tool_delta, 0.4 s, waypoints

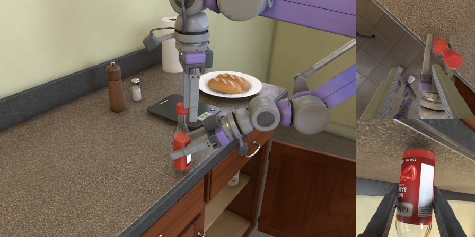R -7 479 684, -88 47 5, -6 0 -100, 46. L 25 329 621, 0 100 0, -16 0 99, 52. Camera 1455, 0 49 87, 100 0 0

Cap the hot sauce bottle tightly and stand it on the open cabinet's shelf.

R552419387514500508490 L475357494500499500501
